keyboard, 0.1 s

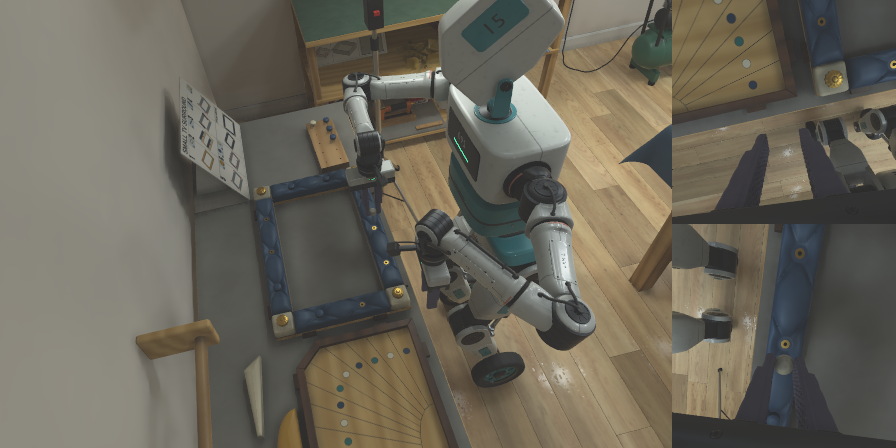R -5 1129 993, 0 100 0, -98 0 -21, 22. L 119 1066 649, 0 100 0, -13 0 99, 38. Base. Camera 1242, -8 76 64, 99 10 0

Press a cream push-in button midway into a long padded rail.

R> d1 f5 s2 x22
